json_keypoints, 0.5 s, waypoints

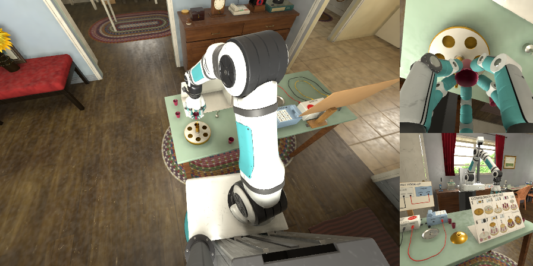R 560 138 159, 1 -1 -100, -37 -93 0, 30, tips 0 -22 146, 22 -7 146, 14 19 146, -14 18 146, -21 -7 147. Base. Camera 11 179 837, 52 -6 -85, -12 -99 0
{"arm": {"points": [559.6, 139.1, 279.4, 569.5, 161.3, 159.3, 551.0, 115.1, 159.5], "thumb": [0.0, -22.2, 146.3], "index": [22.0, -7.0, 146.0], "middle": [13.9, 18.9, 146.5], "ring": [-13.8, 18.4, 146.4], "little": [-21.0, -7.1, 146.6]}, "base": [0.0, 0.0, 0.000]}

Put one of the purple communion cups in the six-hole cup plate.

{"arm": {"points": [549.0, 182.2, 215.2, 557.8, 197.2, 95.2, 539.8, 167.4, 95.2], "thumb": [0.0, -17.3, 144.1], "index": [15.2, -5.4, 143.1], "middle": [9.6, 13.0, 143.3], "ring": [-9.3, 12.6, 143.2], "little": [-14.2, -4.3, 143.4]}}
